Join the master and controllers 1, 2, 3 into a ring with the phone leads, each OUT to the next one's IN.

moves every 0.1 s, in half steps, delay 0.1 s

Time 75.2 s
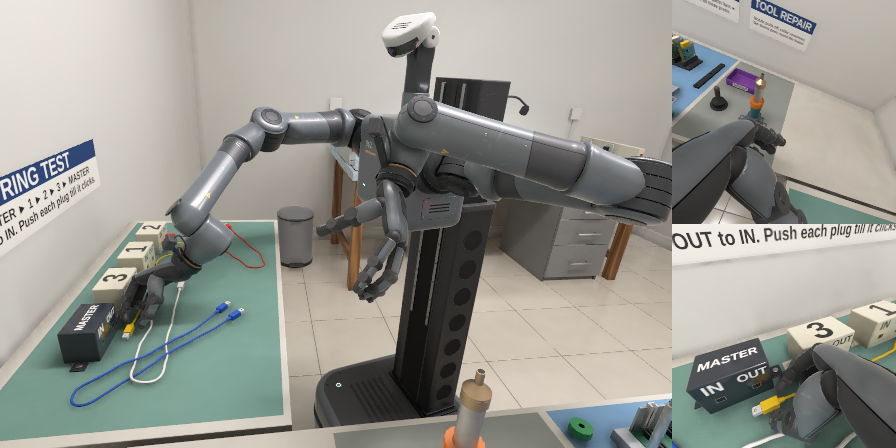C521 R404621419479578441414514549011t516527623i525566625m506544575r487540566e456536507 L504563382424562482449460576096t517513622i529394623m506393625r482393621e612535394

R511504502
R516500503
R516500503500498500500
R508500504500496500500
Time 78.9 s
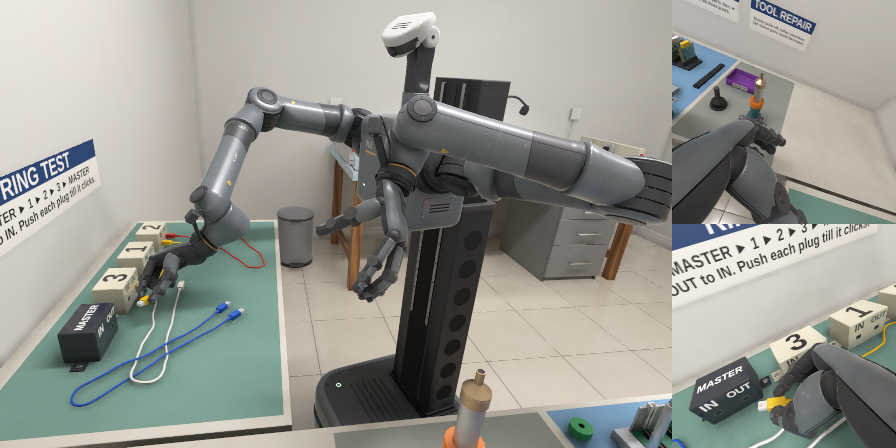C521 R408611428473563428415520549002t517532623i524557625m506544568r487541560e451525518 L504563382424562482449460576096t517513622i529394623m506393625r482393621e612535393

R508486561491534504500m500500499
R504486562494536502500t501507498r500500499
R505490564498538501500t501508498i500494498m500501498r500501499
R503494565500540500500t501509498i499493498m500501498r500501498
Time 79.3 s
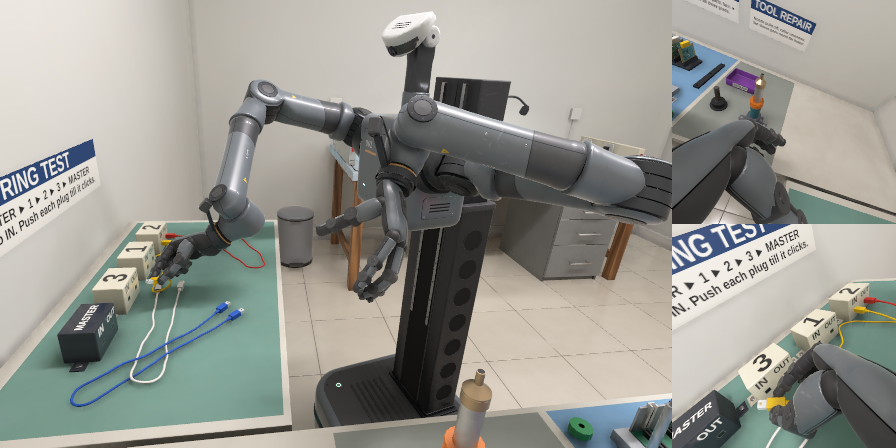C521 R409608442453557433430522568002t517532623i524556625m506544567r487541560e451521522 L504563382424562482449460576096t517513622i529394623m506393625r482393621e612535393

R501498566502538499500m500501498r500501498
R499500566502538499500t501508498i499492497m500500498
R497502565500538500500
R494504564500538500500
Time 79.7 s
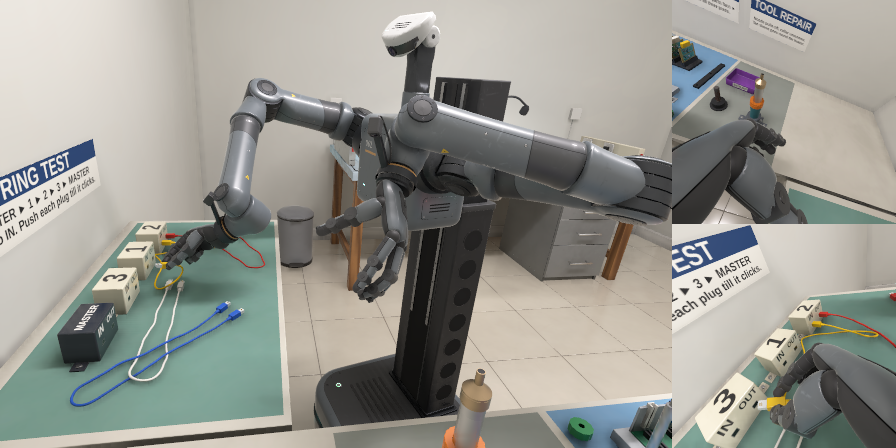C521 R409607457436557449452522585002t517532623i524556625m506545565r486542557e450520524 L504563382424562482449460576096t517513622i529394623m506393625r482393621e612535393

R492508563501538497500t501506498i499493498r500500499
R488510560502538495500t501507498
R487510556505536492500t502507498
R482512549508532486500t502504499i500496498m500500501r500500501
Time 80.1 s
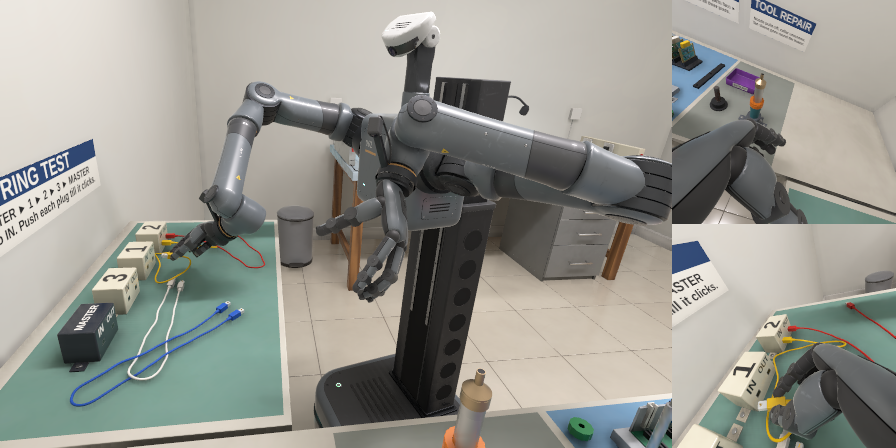C521 R406609472425559470479522595002t517532623i524556625m506545564r486542557e449522526 L504563382424562482449460576096t517513622i529394623m506393625r482393621e612535393

R479512542509530479500m500500502r500499503
R477514536508528476500t501504499m500499503
R473518531508528476500i500496499m500499503r500499503
R471522524506526483500
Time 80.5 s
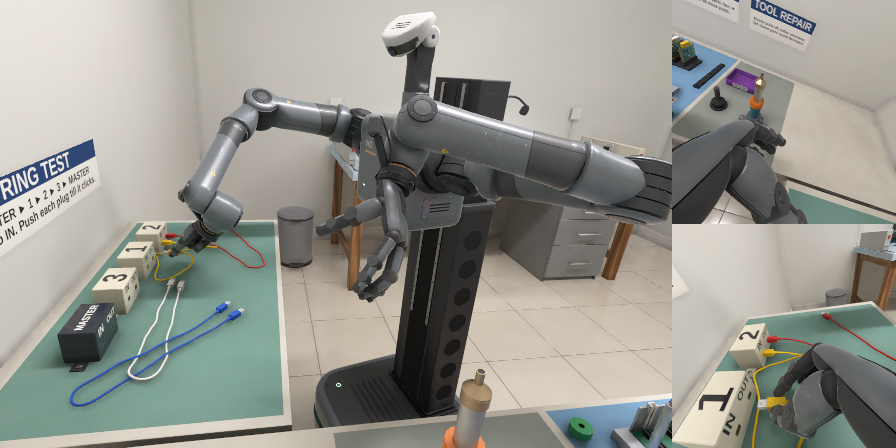C521 R402612481431572490504517599002t518532623i524557625m506544566r487542559e447526529 L504563382424562482449460576096t517513622i529394623m506393625r482393621e612535393

R471524515502522489500
R477520507500514494500
R481514501501508497500
R489508500
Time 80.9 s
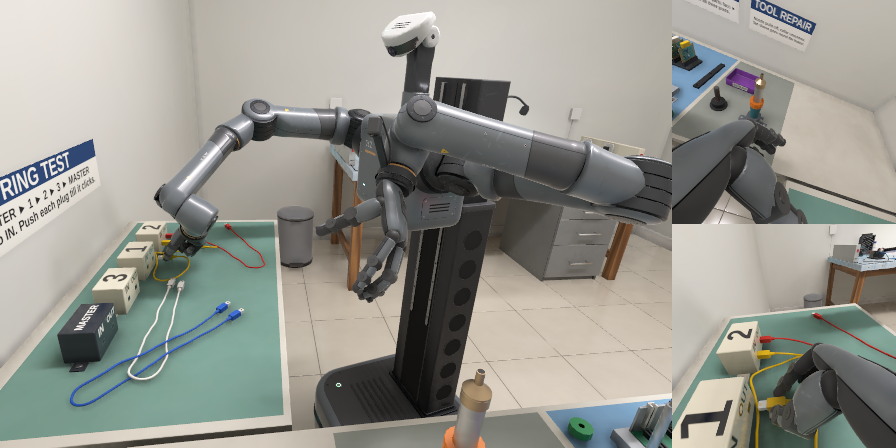C521 R397617484437577501519514597002t518532623i524557625m506544568r487541560e447533527 L504563382424562482449460576096t517513622i529394623m506393625r482393621e612535393

hold
hold
hold
R499498498501500504500
R497498497503498507500
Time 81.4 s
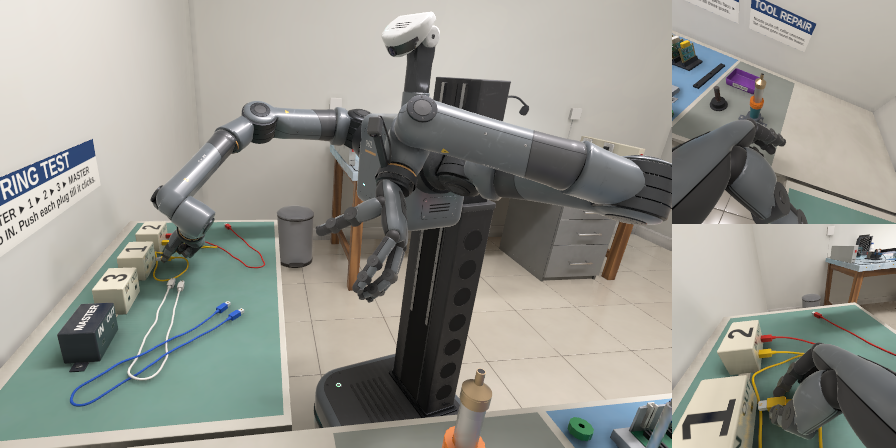C521 R396618484437578502520513597002t518532623i524557625m506544568r487541560e447535526 L504563382424562482449460576096t517513622i529394623m506393625r482393621e612535393

R497498497503498507500
R497500497502500506500
R493500498501500504500
R492500501
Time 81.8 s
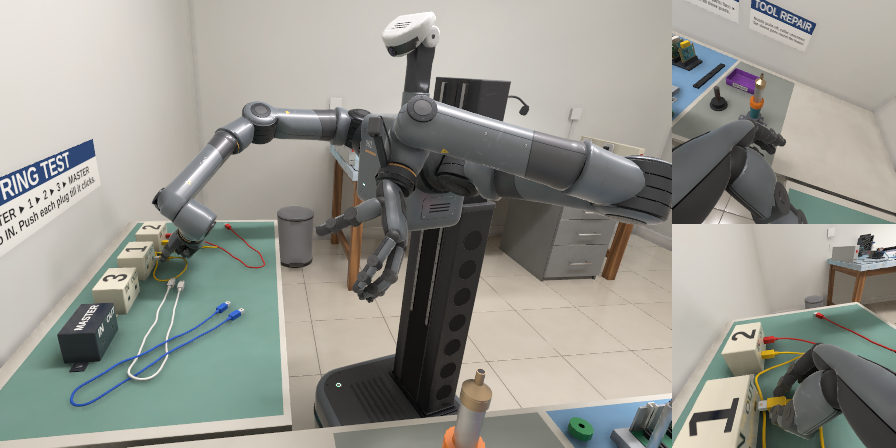C521 R395617484433574503519512597002t518532623i524557625m506544568r487541560e448535524 L504563382424562482449460576096t517513622i529394623m506393625r482393621e612535393

R492500501
R493500498
R493500498
R493500498
